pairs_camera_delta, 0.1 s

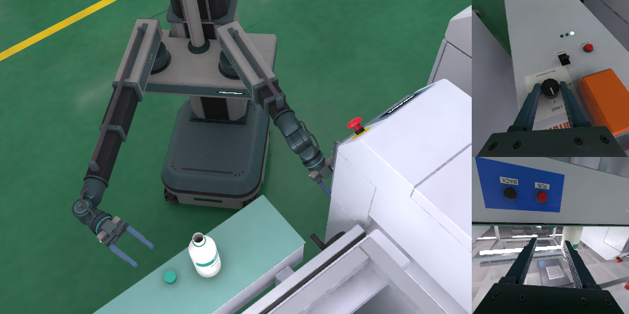R -262 270 1392, 78 45 -44, 61 -69 38, 54. L 343 128 1628, 61 75 27, 76 -64 6, 39. Camera 2229, -9 -54 -84

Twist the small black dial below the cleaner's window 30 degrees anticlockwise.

R: position x=+0 y=+0 z=+0 rotation rx=+0.1 ry=-0.1 rz=+0.1 | L: position x=+0 y=-2 z=+0 rotation rx=-6.5 ry=-4.8 rz=+3.8 grip=-10
